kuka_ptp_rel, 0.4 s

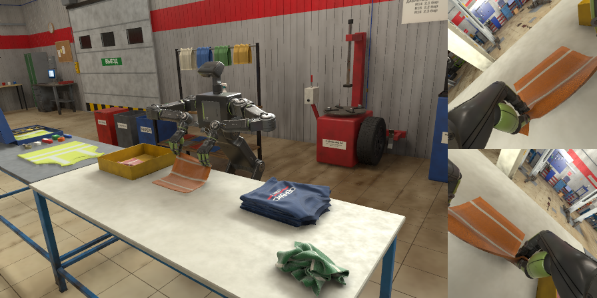R joints 88 18 -95 117 49 -91 98, 427 13 135, 0 0 -100, 100 4 0, 0, tips 13 44 123, 23 55 126, 3 57 126, -13 49 122, -27 51 110. L joints 73 66 -84 130 45 -70 67, 433 231 106, -1 0 -100, -100 5 1, 1, tips 14 -34 124, 21 -49 125, 6 -51 127, -12 -47 122, -27 -49 109. Torso joints 406. Base. Camera 1699 1511 729, -72 -64 -29, -65 76 -6

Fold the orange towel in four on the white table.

R: PTP_REL {A1 -1.24, A2 0.09, A3 0.60, A4 -8.32, A5 1.73, A6 5.06, A7 -6.88}
L: PTP_REL {A1 0.54, A2 -4.57, A3 0.35, A4 -8.64, A5 4.28, A6 0.76, A7 -4.84}
L: GRIP(0.0)
